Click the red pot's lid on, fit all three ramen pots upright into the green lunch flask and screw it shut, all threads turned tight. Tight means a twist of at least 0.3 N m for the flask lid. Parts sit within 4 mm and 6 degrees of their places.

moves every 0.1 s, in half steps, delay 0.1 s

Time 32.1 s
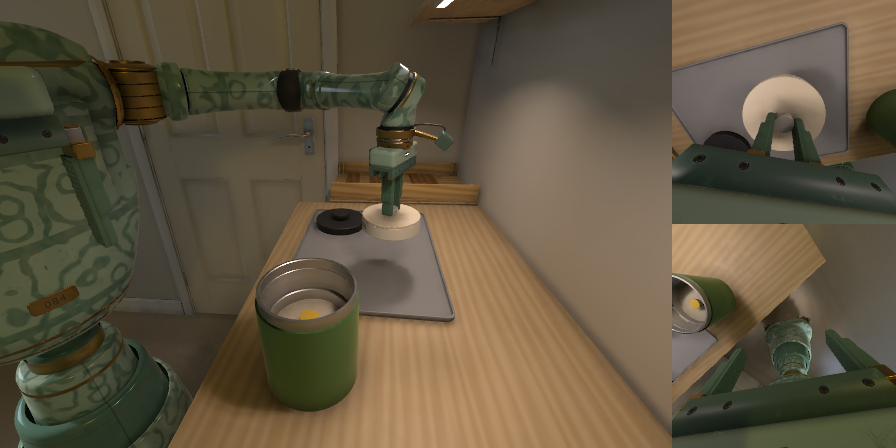C526 R442533294500600500444500417110e383478250 L525565388501600500444501417025e475511440

L449448416
L446454414
L444460412
L444466412
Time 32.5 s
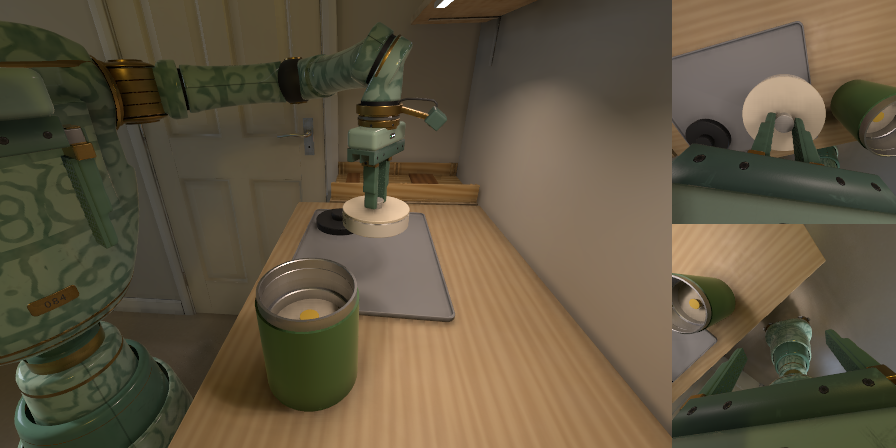C526 R442533294500600500444500417110e383478250 L515554370500600500444501417025e478506432

L444472410
L443480408
L443488408
L444492410
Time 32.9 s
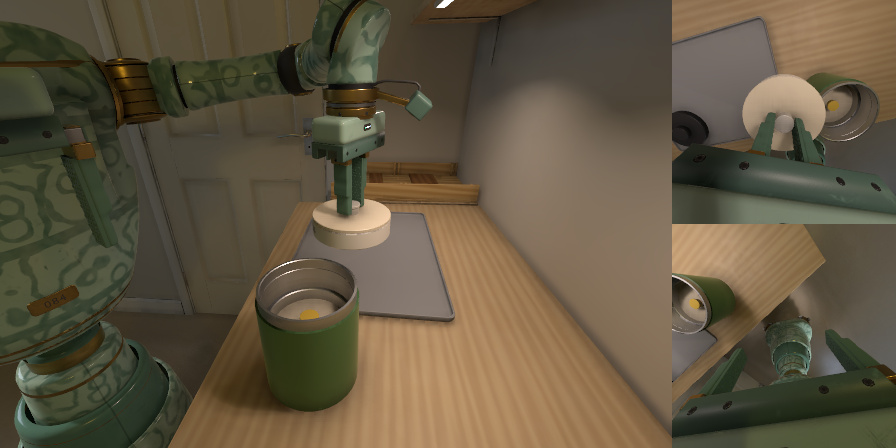C526 R442533294500600500444500417110e383478250 L503548350500600500444501417025e482501418

L449498419
L457504430
L469506449
L478504467
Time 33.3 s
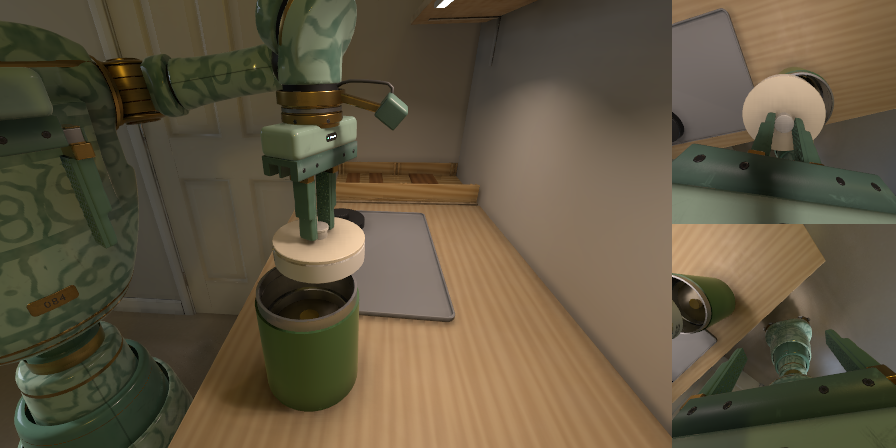C526 R442533294500600500444500417110e383478250 L492548332500600500444500417025e482498403

L487500484
hold
hold
hold
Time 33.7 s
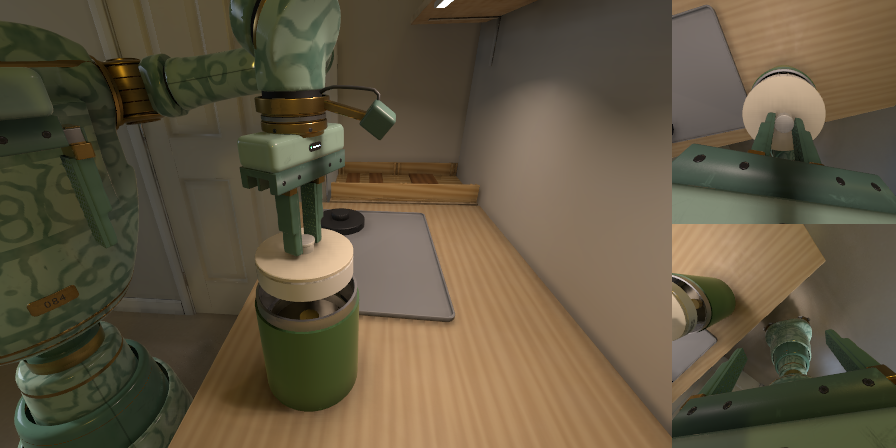C526 R442533294500600500444500417110e383478250 L489549327500600500444500417025e482498399

hold
L498506502
L498512502
L498518500
L498520500
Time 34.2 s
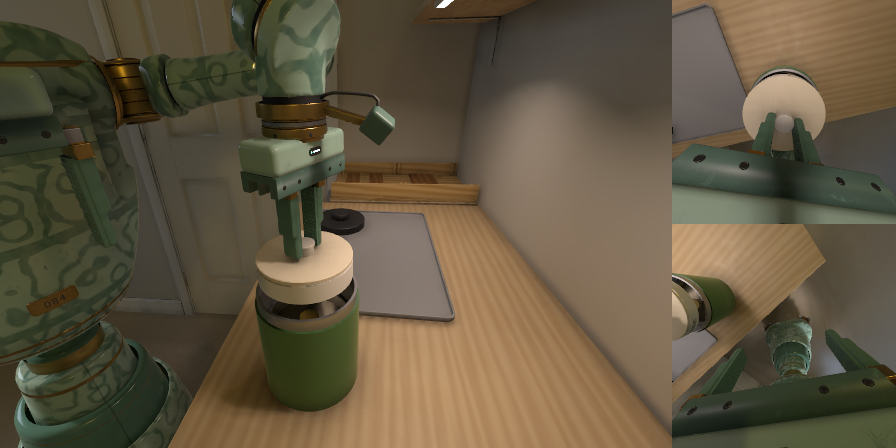C526 R442533294501600500444500417110e383478250 L489550327500600500444500417025e482499399

L498522500
L498524500
L500530500
L500536500
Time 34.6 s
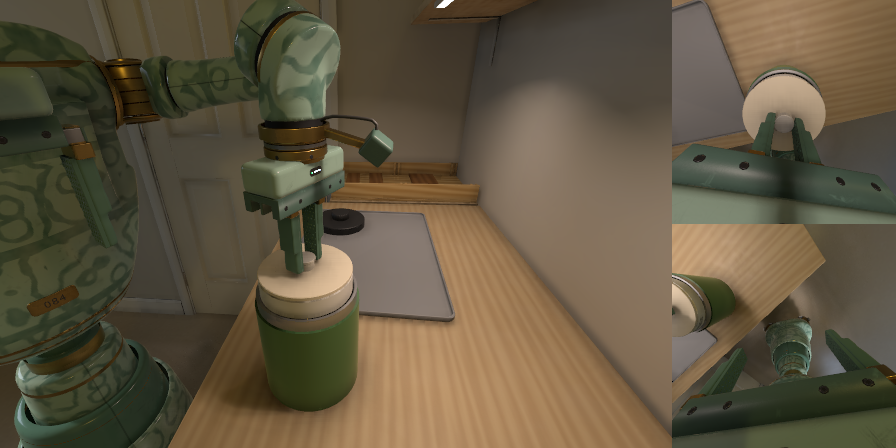C526 R442533294501600500444500417110e383478250 L489555327500600500444500417025e483502399

L500536502
L498532502
L498526500
L498518500
